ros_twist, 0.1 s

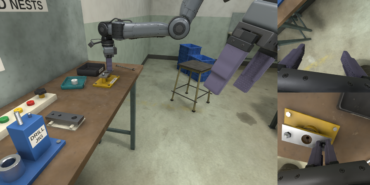R 391 -566 69, 0 0 -100, -26 -97 0, 12. L 426 129 250, 21 -22 -95, -98 -2 -21, 94. Camera 703 264 364, -47 -76 -46, -86 52 2

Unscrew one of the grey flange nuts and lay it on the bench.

right_twist: {linear: {x: 0.006, y: 0.007, z: 0.001}, angular: {x: 0.01, y: 0.00, z: 2.04}}
right_gripper: {position: 0.000}
left_twist: {linear: {x: 0.000, y: 0.000, z: 0.000}, angular: {x: 0.00, y: 0.00, z: 0.00}}
left_gripper: {position: 0.094}
